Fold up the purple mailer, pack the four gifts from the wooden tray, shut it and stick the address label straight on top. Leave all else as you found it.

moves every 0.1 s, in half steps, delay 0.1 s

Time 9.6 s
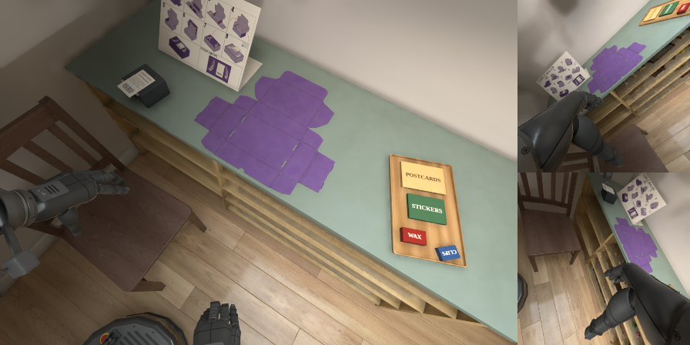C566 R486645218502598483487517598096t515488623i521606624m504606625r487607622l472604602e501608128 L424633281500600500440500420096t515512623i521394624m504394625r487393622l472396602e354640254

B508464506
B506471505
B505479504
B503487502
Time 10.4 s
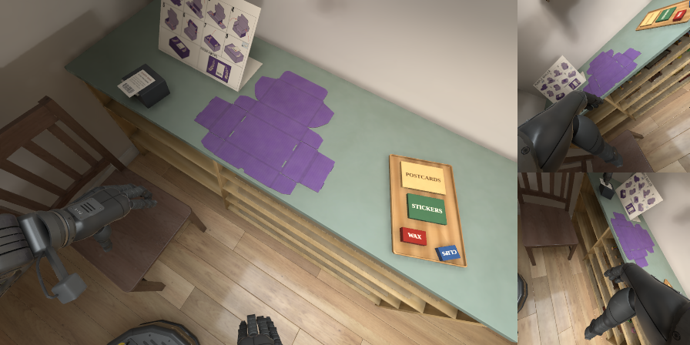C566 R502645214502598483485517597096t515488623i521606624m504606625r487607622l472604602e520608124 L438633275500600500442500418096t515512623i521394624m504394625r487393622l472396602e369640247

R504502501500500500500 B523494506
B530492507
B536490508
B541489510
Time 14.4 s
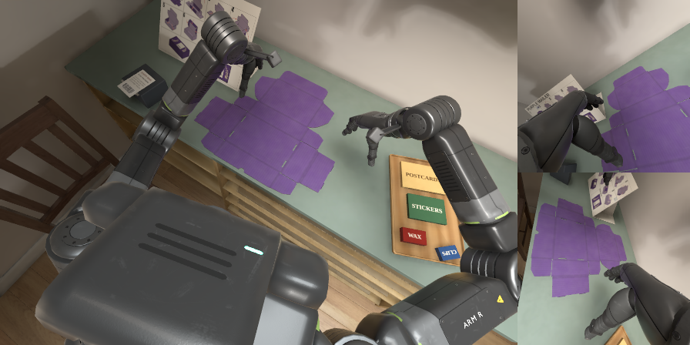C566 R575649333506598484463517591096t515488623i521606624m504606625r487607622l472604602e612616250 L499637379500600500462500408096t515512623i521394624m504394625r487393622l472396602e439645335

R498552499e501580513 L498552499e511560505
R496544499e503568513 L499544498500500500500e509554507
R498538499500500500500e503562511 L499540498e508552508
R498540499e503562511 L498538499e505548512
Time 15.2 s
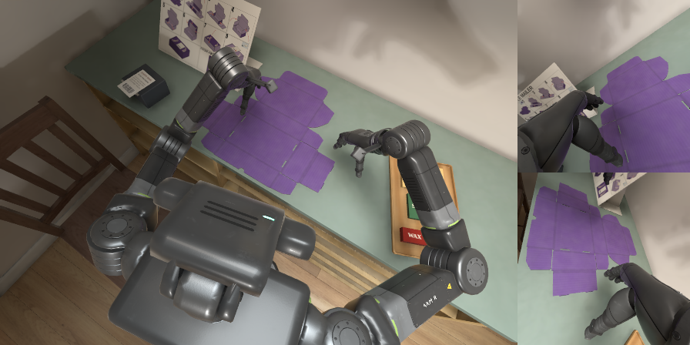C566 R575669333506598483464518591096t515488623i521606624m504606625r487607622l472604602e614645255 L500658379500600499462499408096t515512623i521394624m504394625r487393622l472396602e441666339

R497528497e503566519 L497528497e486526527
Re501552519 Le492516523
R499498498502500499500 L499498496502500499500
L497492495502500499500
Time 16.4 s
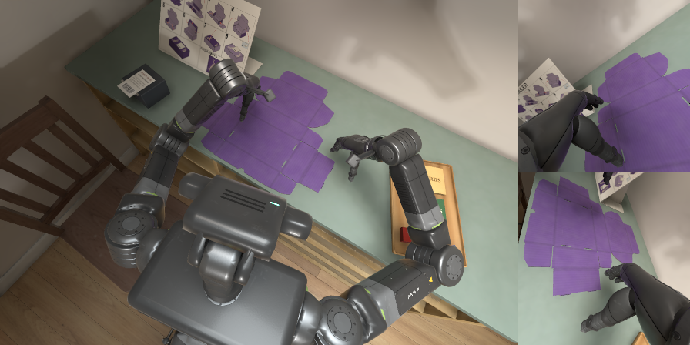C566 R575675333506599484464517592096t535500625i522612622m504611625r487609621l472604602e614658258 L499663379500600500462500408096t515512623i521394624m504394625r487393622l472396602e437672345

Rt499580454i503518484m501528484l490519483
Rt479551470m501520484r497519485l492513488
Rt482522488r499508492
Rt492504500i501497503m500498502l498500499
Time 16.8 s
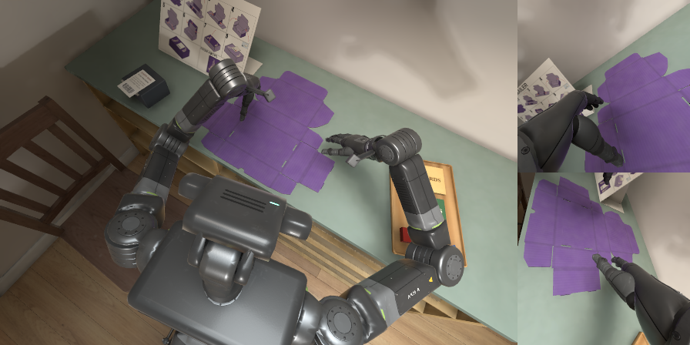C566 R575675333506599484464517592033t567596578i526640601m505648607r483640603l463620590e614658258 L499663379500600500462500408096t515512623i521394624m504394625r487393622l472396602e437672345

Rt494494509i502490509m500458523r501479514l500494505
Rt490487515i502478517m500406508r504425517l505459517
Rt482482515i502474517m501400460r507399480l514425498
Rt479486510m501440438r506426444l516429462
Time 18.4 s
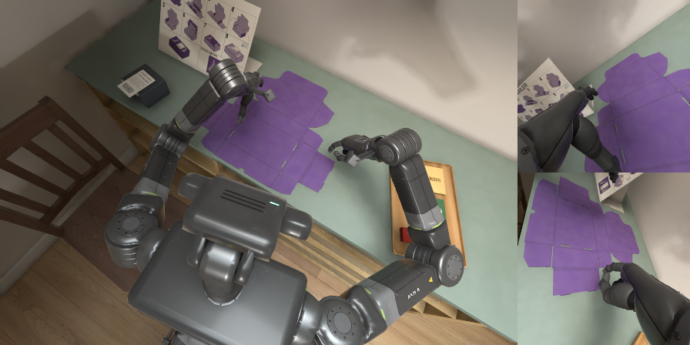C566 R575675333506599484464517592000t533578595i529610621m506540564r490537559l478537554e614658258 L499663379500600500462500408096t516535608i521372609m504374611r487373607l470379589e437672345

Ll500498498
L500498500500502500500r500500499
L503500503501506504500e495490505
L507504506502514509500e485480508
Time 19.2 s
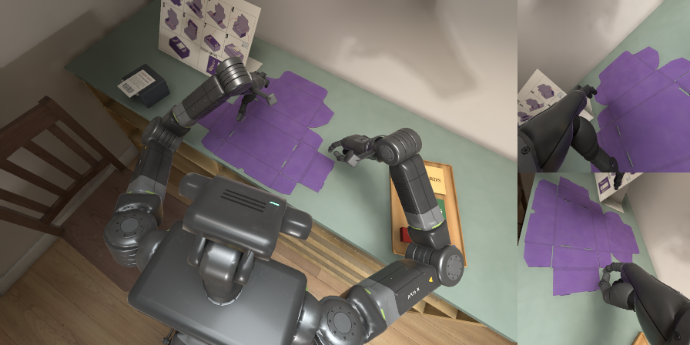C566 R575675333506599484464517592000t533578595i529610621m506540564r490537559l478537554e614658258 L501666382489599502448496415096t515536606i521370607m504369608r487369604l470376584e434666347

L483536532495526517500e450442507
L468540541491524516500e446442501
L452542547490518512500e442440498
L438540549490512507500e440444493
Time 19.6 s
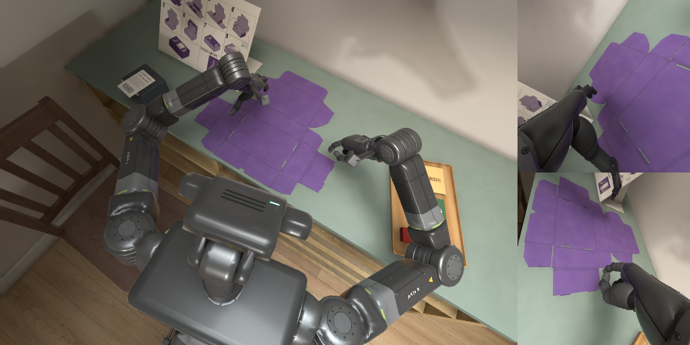C566 R575675333506599484464517592000t533578595i529610621m506540564r490537559l478537554e614658258 L497674389477597501435485426096t515536606i521370607m504369608r487369604l470376584e424654348

L430534551489506503500e443446490
L424528549490502499500e447454487
L425522545493498496500e450462484
L431516539495496495500e459470484
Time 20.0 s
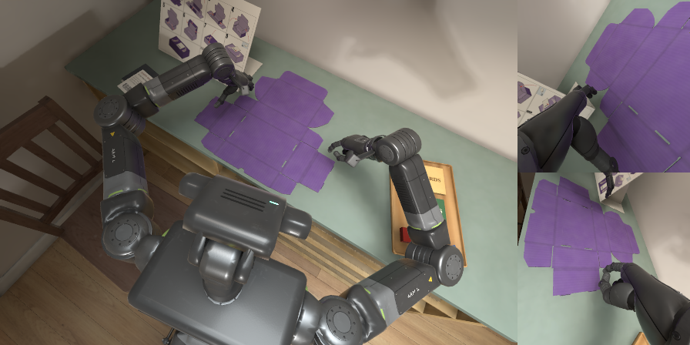C566 R575675333506599484464517592000t533578595i529610621m506540564r490537559l478537554e614659258 L483681399474596495432478430096t515536606i521370607m504369608r487369604l470376584e413643347

L441512531497494495500e468476487
L456508523499494496500e479484492
L473502513499496496500e487492494
hold
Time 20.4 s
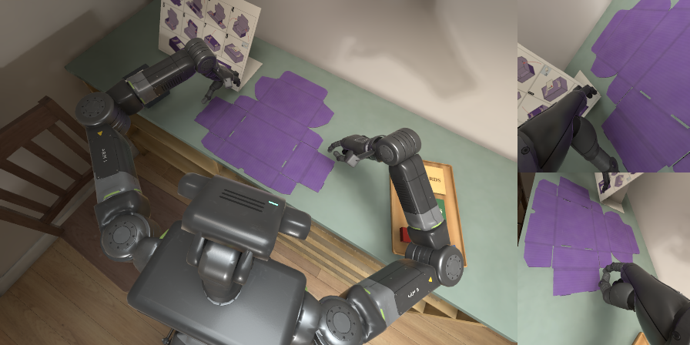C566 R575675333506598484464517592000t533578595i529610621m506540564r490537559l478537554e614659258 L472684405478597492434479428096t515536606i521370607m504369608r487369604l470376584e406638344

hold
hold
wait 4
L501496496
hold
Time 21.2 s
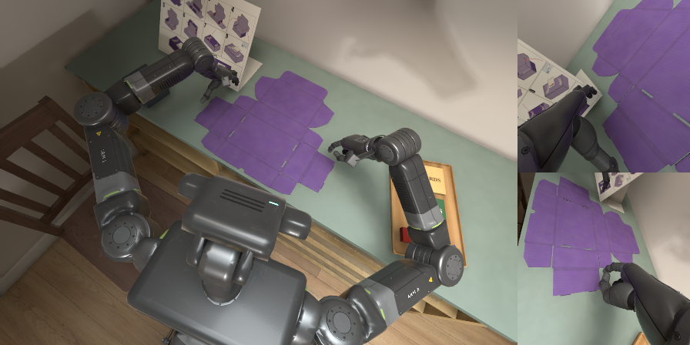C566 R575675333506598484464517592000t533578595i529610621m506540564r490537559l478537554e614658258 L471684405479597491434479428096t515536606i521370607m504369608r487369604l470376584e405638343

hold
hold
R498498499
R496502505499498502500
R492508514e499490510
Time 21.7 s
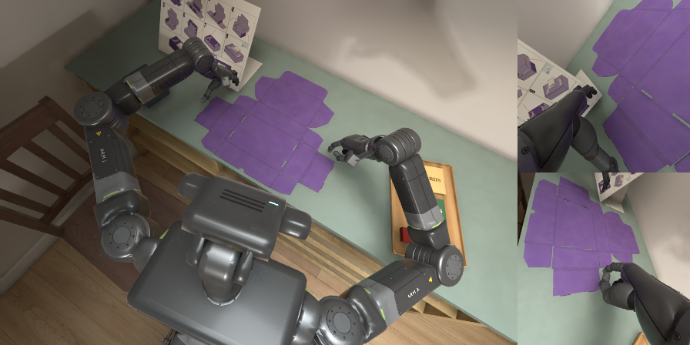C566 R575675333506598484464517592000t533578595i529610621m506540564r490537559l478537554e614658258 L472684405479597491434479428096t515536606i521370607m504369608r487369604l470376584e405638343

R489516524499496502500e501476513
R491520531500496500500e501462513
R496522536500496500500e501458513
R502524536e499456512
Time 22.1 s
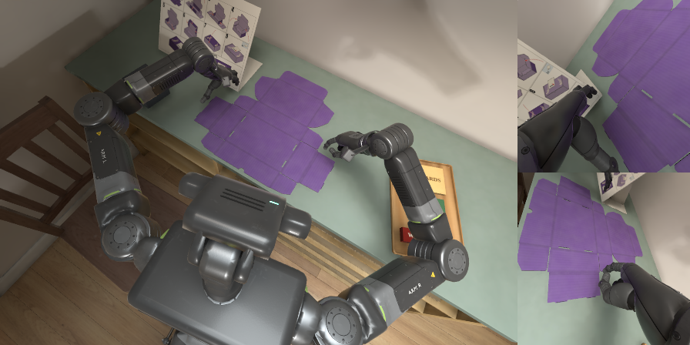C566 R573679339506598483461518590000t533578595i529610621m506540564r490537559l478537554e614654260 L472683405479597491434479428096t515536606i521370607m504369608r487369604l470376584e405638343

R509526534e499460510
R515520527502502499500e501464504
R515516519502504499500e501476502
R512508510e499486502 L501496498
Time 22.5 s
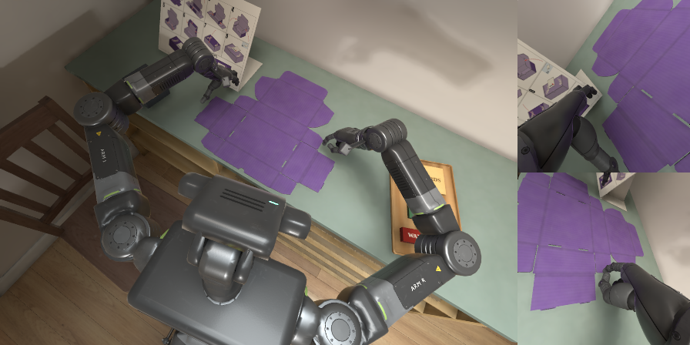C566 R575684346507598483461518590000t533578595i529610621m506540564r490537559l478537554e614646263 L471684405478597491434479428096t515536606i521370607m504369608r487369604l470376584e405638343

hold
R501498498
hold
hold
R499500498 L501500498t500499501i500501501m500501501r500500501l500501501
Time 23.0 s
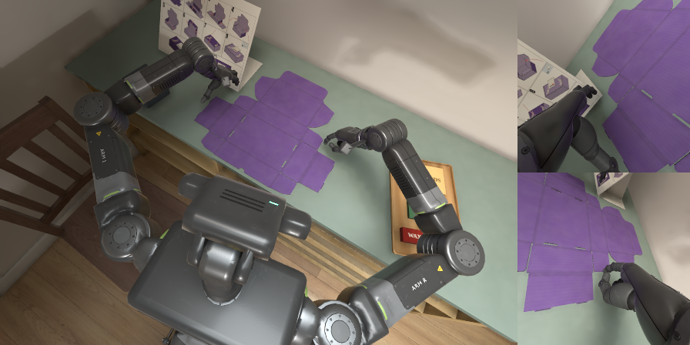C566 R576685347506598484462517591000t533578595i529610621m506540564r490537559l478537554e614644262 L472684405479597491434479428096t515536606i521370607m504369608r487369604l470376584e405638343

R499508498 L501508498t500494507i500506506m500506506r500506506l502506507
R499520496 L499520496t500488510i500512510m500512510r500512510l502510510
R501536496 L499534496i500513510m500512510r500513510l501511510
R501544496 L499542498502500501500t500491506i500514509m500513509r500513509l500511509
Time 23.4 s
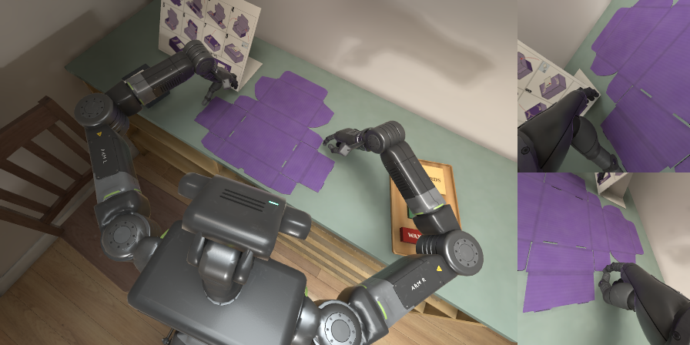C566 R576688346506598484462517591000t533578595i529610621m506540564r490537559l478537554e614645262 L472687405479597492434479428096t515528614i521379615m504378616r487378612l472384594e405639343

R499544498 L499544498i500513508m500513508r500513508l500510508
R499536498 L499536498t500496502i500512506m500513505r500513505l501510506
R499526498 L499526498t500497502i500510504m500512503r500511503l501505503
R501518498502500499500 L501516498t500495503i500504502m500505501r500504501l500503501
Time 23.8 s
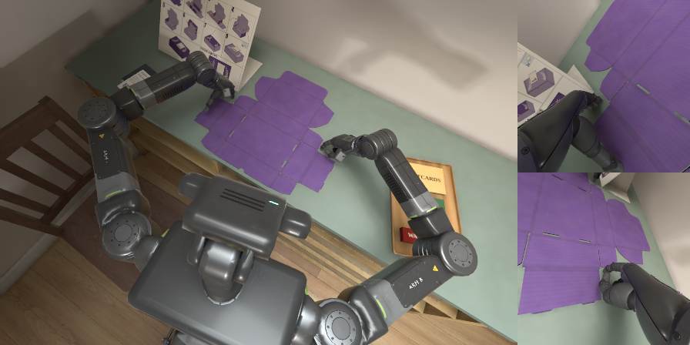C566 R576696346506598484462518591000t533578595i529610621m506540564r490537559l478537554e614649261 L471695405478597492434479427096t515520619i521395624m504394625r487395621l473399604e404643343

R501508498 L501508498t500492504i500502501m500503500r500503500
R501506498 L501508498t500490504i500502500
Lt500494502
L499506498t500496501
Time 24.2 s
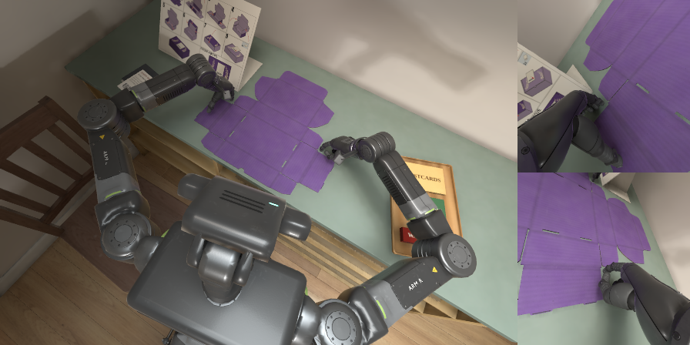C566 R576698346507599485462516591000t533578595i529610621m506540564r490537559l478537554e614650261 L472696405479598493434481427096t515511623i521398625m504399625r487399622l473403606e404644343

Lt500496501m500501500
Li501502501
Li501503501
R499504496 L497506495
R496502493 L496504491i501504501
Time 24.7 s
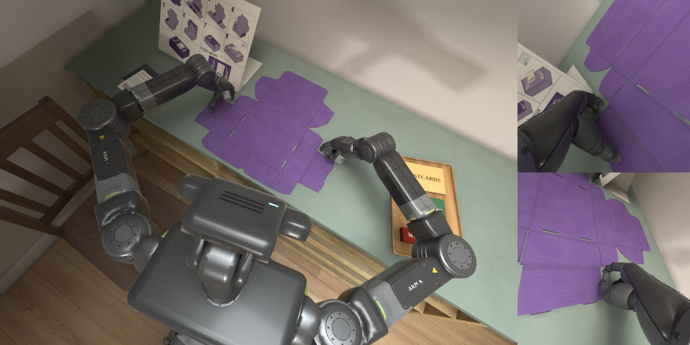C566 R576698346506599486462515591000t533578595i529610621m506540564r490537559l478537554e615651261 L472696405480598493434481427092t515506624i521398625m504400625r487399622l473403606e404644343

R494502486 L497504481
R495500474i500499501 L500502469e491492495
R499500460 L504502455i501506502
R506498450 L507502446
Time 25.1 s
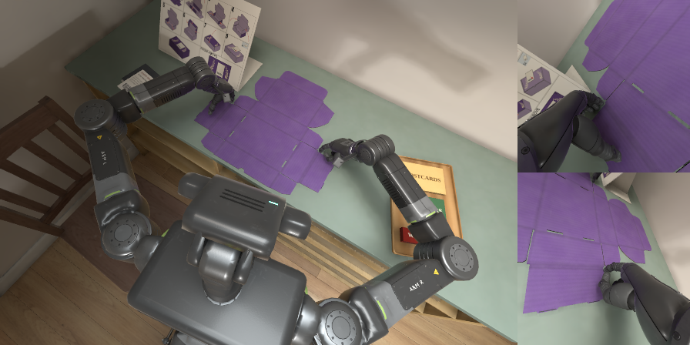C566 R575698344506599486462516591000t533578595i528612621m506540564r490537559l478537554e615651259 L472696402479598493434481427093t515506624i520398625m504400625r487399622l473403606e402643342

R512500443i501497501 L511502439i502506501
R514500442i501496501 L515502440i502505501
R517500440i501497501e517490449 L515502438
R515500440i500496501 L515504438
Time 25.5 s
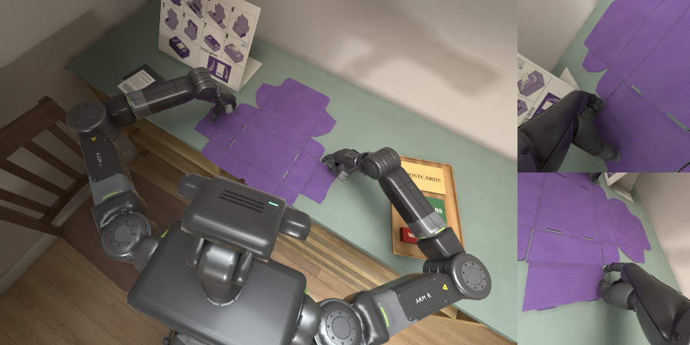C566 R577698333507599486462516591000t533578595i529611621m506540564r490537559l478537554e619650250 L474696391479598493434481427091t515506624i521402626m504400625r487399622l473403606e398643340

R514500442 L515504438i502502500
R514500442 L515504438
R516500442i500497502 L513504437i502501500
R516500442 L513502439e500494500
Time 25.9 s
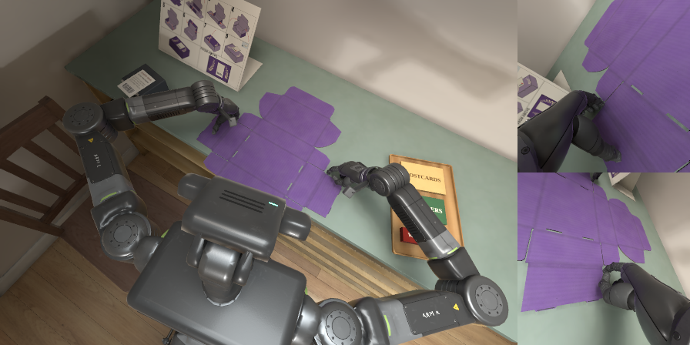C566 R580698321507599486462516591000t533578595i529610621m506540564r490537559l478537554e622649238 L477696380479598493434481427091t515506624i521401625m504400625r487399622l473403606e397643339

R514500442 L515502440i502501501
R514500442i500498501 L515502440
R515500440 L515504438
R514500442i500498500 L515504438
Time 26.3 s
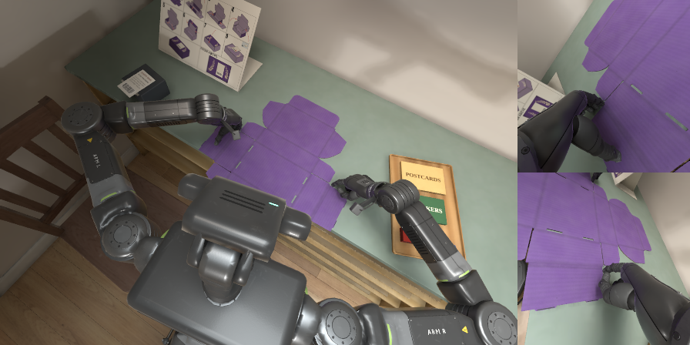C566 R583698310507599486462516591000t533578595i529611622m506540564r490537559l478537554e623648226 L480696368479598493434481427091t515506624i521400626m504400625r487399622l473403606e396642339

R514500444 L515502440
R515500448 L513502446
R516494457i499496501 L512498456
R519486470 L509488469
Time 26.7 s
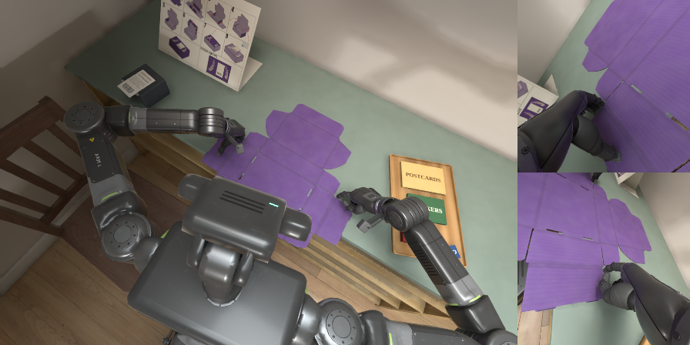C566 R586698299507599485462516591000t533578595i529611621m506540564r490537559l478537554e622646214 L483696358479598493434481427091t515506624i521400626m504400625r487399622l473403606e397642340

R520474489 L508476479498502501500
R521462506502498501500i500501500 L506462485498504499500i499500500
R525462522507494504500i501502499 L509460482497510495500i499498499
R531468536514492508500i500502499 L514468473497518489500i499498499e487486494
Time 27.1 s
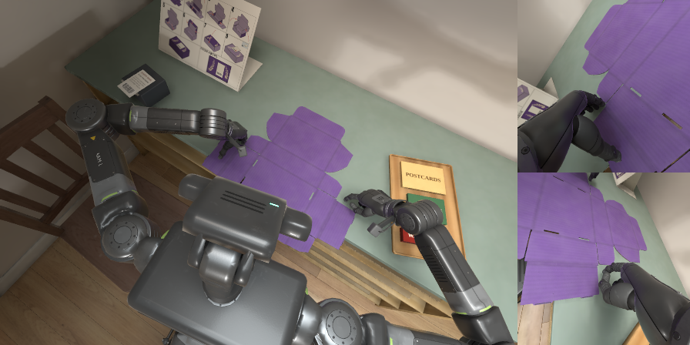C566 R591692298506599486461515591000t533578595i528608622m506540564r490537559l478537554e621644209 L485691354479597492433480429091t515506624i522402626m504400625r487399622l473403606e399641341

R535482547521490514500 L520482464497526482500
R538492556526486518500i500501500 L524492459497530481500
R539502561530484519500 L527498456496532478500
R540504565532484517500e503510519 L529500454496534476500
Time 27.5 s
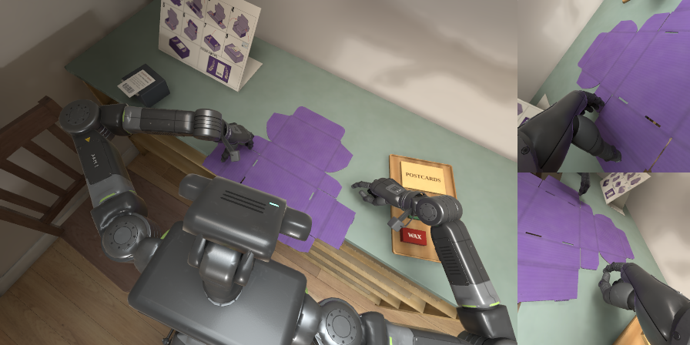C566 R598690309497600501453498588000t533578595i529610621m506540564r490537559l478537554e621645211 L490688347489599493419487442091t515506624i522400625m504400625r487399622l473403606e397640339

R540506565534486518500e503514532 L529500454496534476500
R542504566534486518500e504518538 L527500456496534478500
R540506563532484517500 L527502456494534477500
R537504560531484517500 L528500458494534477500
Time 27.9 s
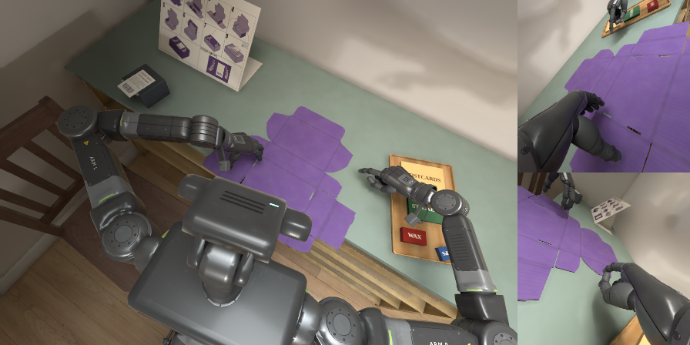C566 R606691323482596522446471579000t533578595i529610621m506540564r490537559l478537554e622648217 L497688337503600492407499464091t515506624i522400625m504400625r487399622l473403606e394643338

R532504550527488516500 L529500456494534476500
R521502535520492510500 L529502456496534476500
R511500520513496506500 L527502456496532478500
R502498509 L526500460496530478500
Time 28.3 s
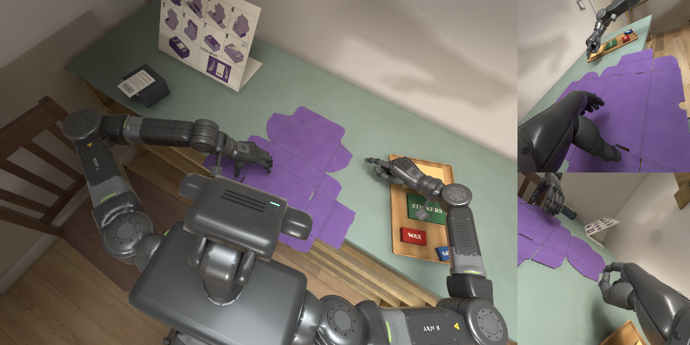C566 R611692333471589536444454569000t533578595i529610621m506540564r490537559l478537554e622654227 L504689329516598486402514487091t515506624i522400625m504400625r487399622l473403606e394647337

L522500465497526481500
L515500475497520487500
R499498498 L508500486498512493500
hold
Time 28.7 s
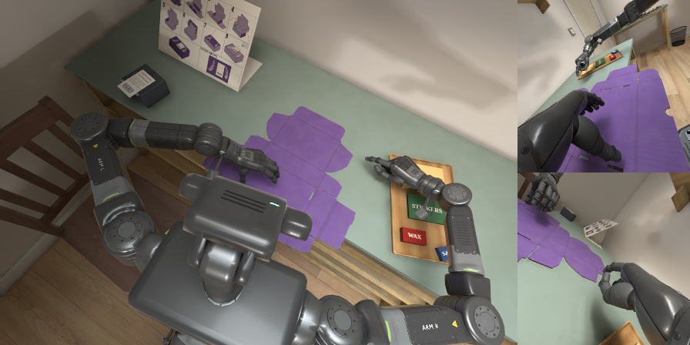C566 R611692334470588537444453568000t533578595i529610621m506540564r490537559l478537554e622655228 L508689322524595481403525503091t515506624i522400625m504400625r487399622l473403606e395651338

hold
L499498498
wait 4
L496500499
hold
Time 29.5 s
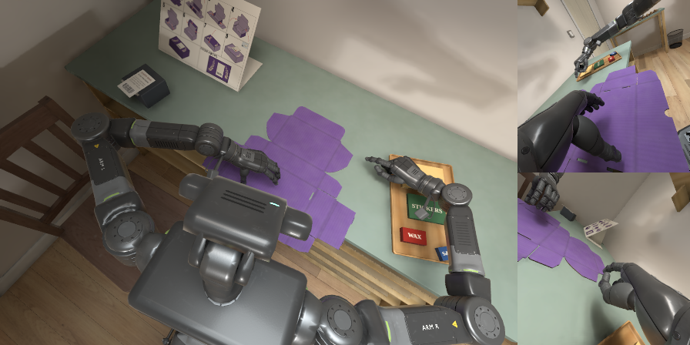C566 R612692334470588537444453568000t533578595i529610621m506540564r490537559l478537554e622655228 L509689322524595480403526504091t515506624i522400625m504400625r487399622l473403606e396652338

L496500499
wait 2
R505502518503498503500 L495506503
R514508539505494505500 L492516506
R525514567510492507500 L491526510
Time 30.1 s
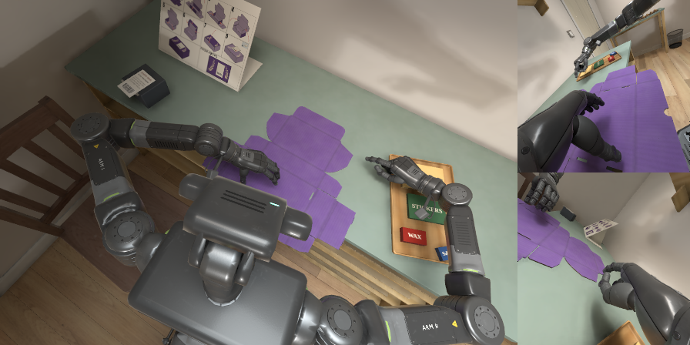C566 R612692335470588537444452567000t533578595i529610621m506540564r490537559l478537554e622656229 L508690322524595481403526504091t515506624i522400625m504400625r487399622l473403606e395652338

R527516580512492508500e471546610 L491528510499500498500
R508520575510494509500e465546602 L492522506e490504493
R483518562507498506500 L493512502501500496500
R462512547504500501500 L496508499501500496500
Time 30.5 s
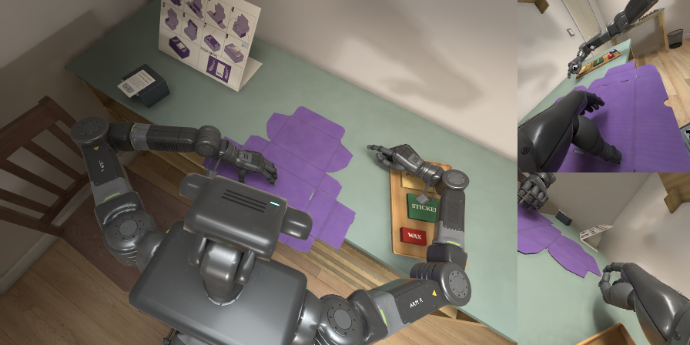C566 R616696350462583541444444561000t533578595i529610621m506540564r490537559l478537554e617664249 L507695324525595480404526504091t515506624i522400625m504400625r487399622l473403606e394654337

R452510536 L497510497501500496500t499501500
R453508526 L498510499
R465504519 L498506499501500496500
R473500515
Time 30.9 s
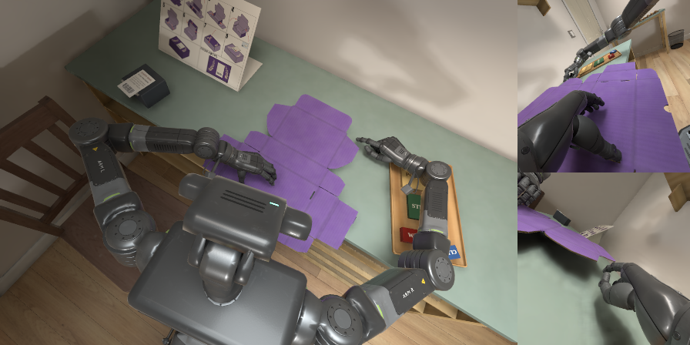C566 R608698358461582542444443560000t533578595i529610621m506540564r490537559l478537554e614667255 L507697324527594480404528504091t516506625i522400625m504400625r487399622l473403606e393655336

R475498514
R468498518 L499500498t498502499
R458498524
R451496528
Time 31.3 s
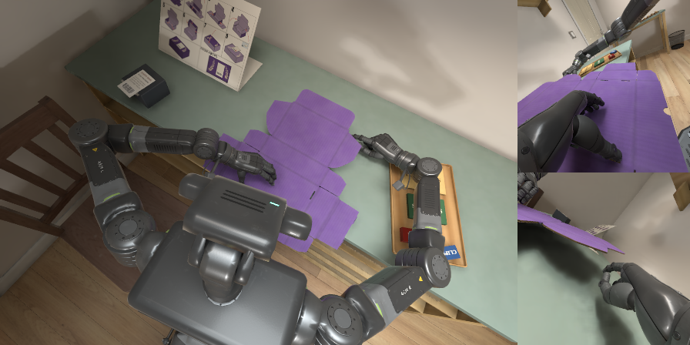C566 R602699361461582542444443560000t533578595i529610621m506540564r490537559l478537554e613668256 L507697324528594481404529504091t516506625i522400625m504400625r487399622l473403606e393655336

R451496528e490498520
R462496523e493496517 Lt499501499
R475496516 L499500498500500500500
R487496509 L501502498500500508500
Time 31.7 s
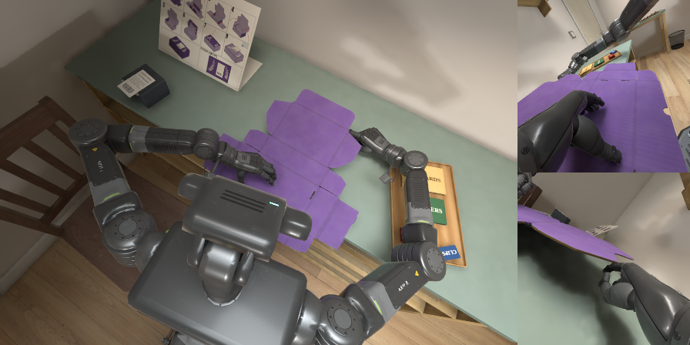C566 R593699367461582542444443560000t533578595i529610621m506540564r490537559l478537554e611668260 L507697324528594481404529504091t515506624i522400625m504400625r487399622l473403606e393655336

R498490508 L504502499500500516500t499502499
R504484509 L507504498501500527500
R505480512 L507504498503500534500t498502500
R503480513 L507508498503500534500
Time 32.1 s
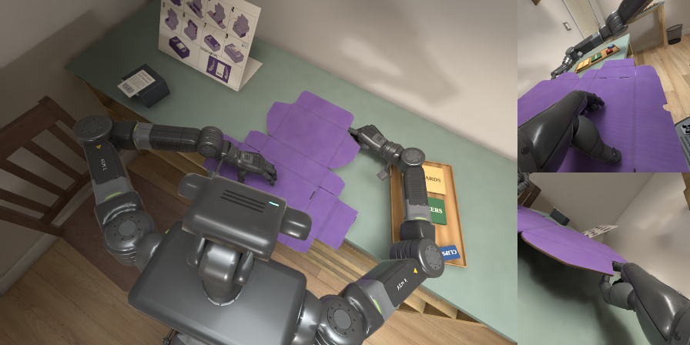C566 R592698369462582542444443560000t533578595i529610621m506540564r490537559l478537554e610668261 L507698324518596480402519503092t515506623i522400625m504400625r487399621l473403606e397654339

R502486509 L505510497500500529500
L501512496500500521500t500500501
R500494500 L499514498500500515500
Ri500501500 L497516497t501499500m500499502
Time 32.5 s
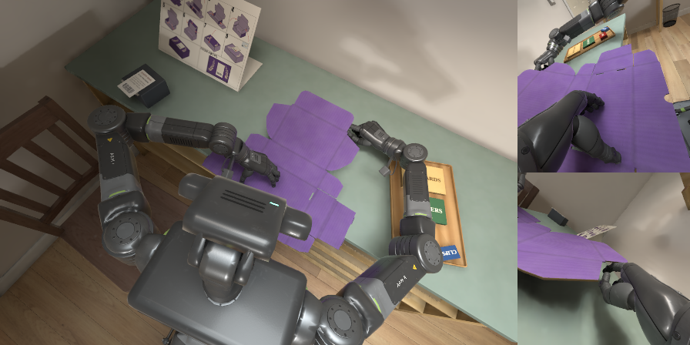C566 R593695371461582542444443560000t533578595i529609622m506540564r490537559l478537554e609667264 L508698324501598482400501503093t514508624i522400625m504400624r487399621l473402606e406650344

Lt501499500
Lm499499503
Ri501501499
Lm498498503
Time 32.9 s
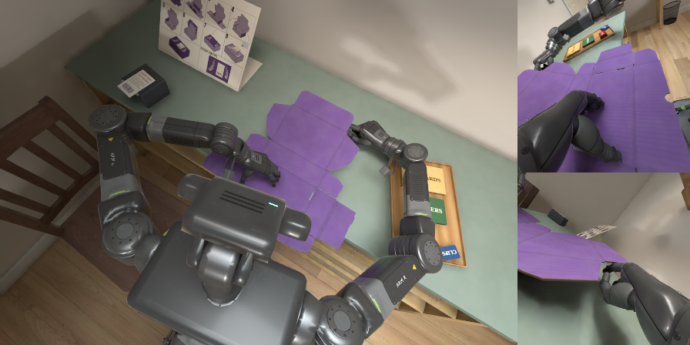C566 R593695371461582542444443560000t533578595i529609622m506540564r490537559l478537554e609667264 L508698325500599483400501503092t515507624i522400625m505401624r488399621l473402606e406650344

R497486497
R491466489501500502500
R483440479505500504500i500502500 Lm497497502
R478416467507500506500e529474456
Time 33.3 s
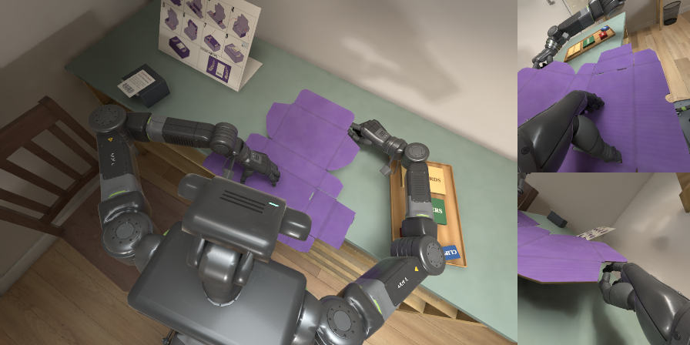C566 R592691370461581543445442560000t533578595i529610621m506540564r490537559l478537554e610666263 L508698325501599483400501503091t515507624i522400625m505401625r487399621l473402606e406650344

R473402457507498506500e531468448
R467402449506498508500e530470444 Lm497496502
R460410441507496506500e526476443
R458416436507492506500e521474446
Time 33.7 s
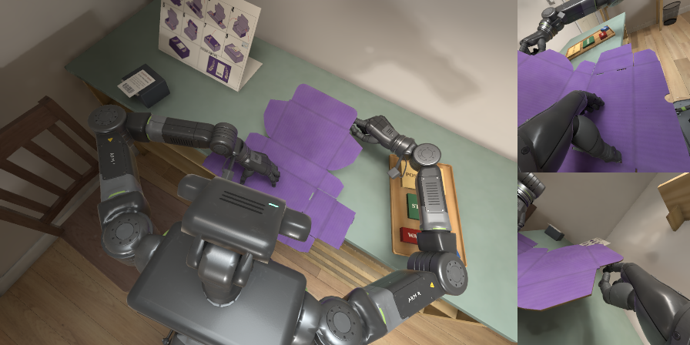C566 R586673361457577546447437556000t533578595i529611622m506540564r490537559l478537554e616661253 L508698324501599483400502503091t515507624i522400625m504401625r487399621l473402606e406650344

R457420432503484503500i500500499
R454426427498476499500 Lm497495502
R451432422493470494500i500501499
R450442419491470489500
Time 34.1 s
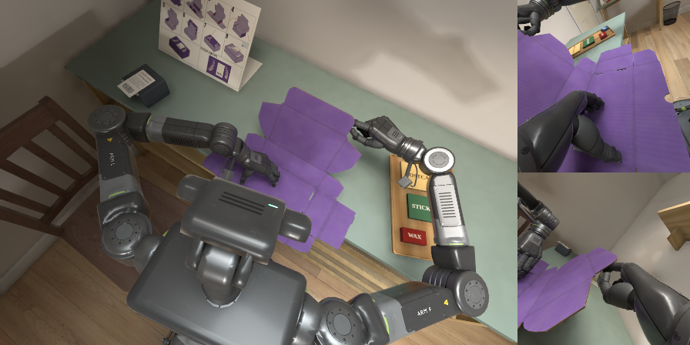C566 R577657347451577542441436549000t533578595i528610621m506540564r490537559l478537554e620655244 L508697324501599483400502503091t515507624i522400625m504401626r487399621l473402606e406650344

R453450424491472487500e508464486
R460464435491478487500 Lm497494501
R480484469
R512508518501504504500i500499500
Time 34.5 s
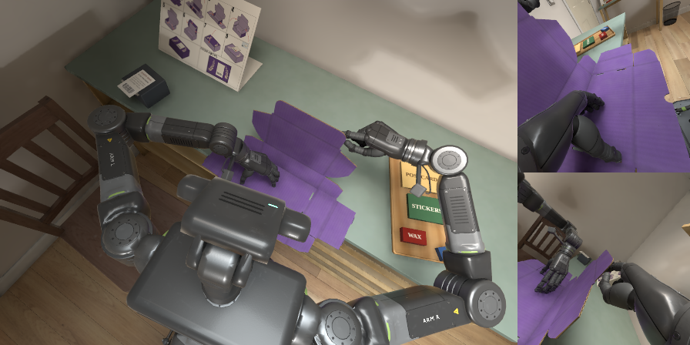C566 R568649332452583529428444541000t533578595i529611621m506540564r490537559l478537554e621649240 L508697324501599483400502503092t515507624i522400625m504400626r487399621l473402606e406650344

R537530560507518512500i500499501
R549546578510526515500t500500499
R550556582509528511500e491534518 Lm497494501
R549564578508530508500e491530518
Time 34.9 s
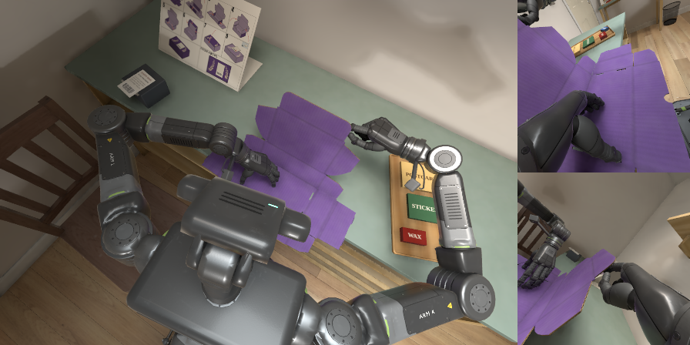C566 R575655344450578538438437547000t533578594i528610621m506540564r490537559l478537554e620653242 L508697324501599483400502503092t515507624i522400625m504400626r487399621l473402606e406650344

R546568573503526503500e489528526
R546578571501520498500t500500501i501500500e485530539
R538572563497512495500e481524545
R530558548497506495500e482516541 Lm498493500
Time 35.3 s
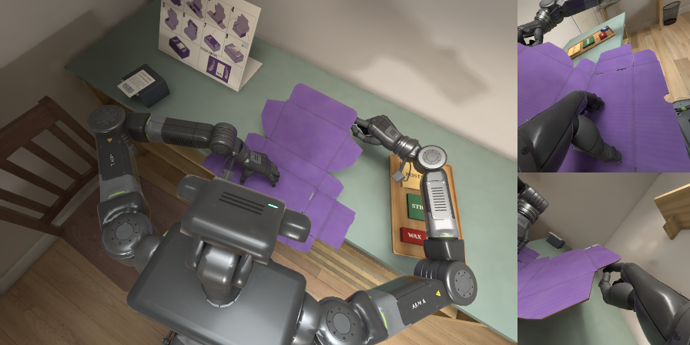C566 R584669359455576547447435555000t533578594i529610622m506540564r490537559l478537554e618659248 L508697324501599483400502503092t515507624i522400625m504400626r487399621l473402606e406650344

R522544533497502495500
R516538523497502495500
R515538521497502495500 L497514497
R515538519497500495500 L499508498
